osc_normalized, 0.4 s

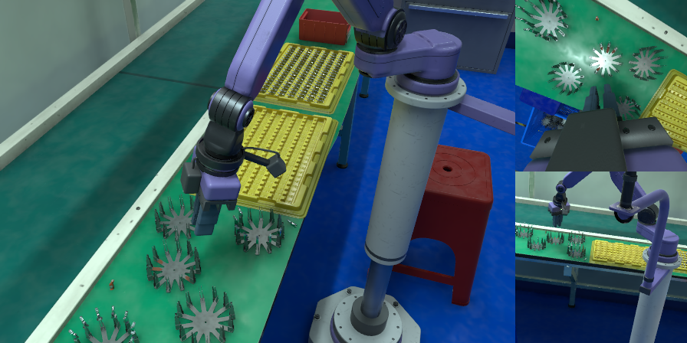R 580 -53 130, 18 -16 -97, -46 -88 6, 13. Camera 904 396 673, -55 -55 -62, -71 71 0

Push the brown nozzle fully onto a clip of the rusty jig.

[0.473, -0.343, -0.208, -0.017, -0.093, -0.163, 0.73]
